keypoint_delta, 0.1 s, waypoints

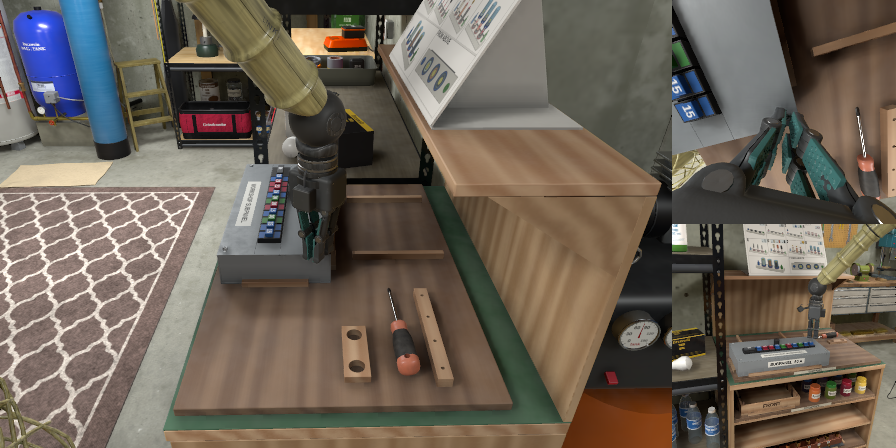R -27 462 715, 0 100 0, 86 1 -51, 8. Camera 558, 0 50 86, 100 -1 0

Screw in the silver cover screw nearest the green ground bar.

R500501500494500503509499495
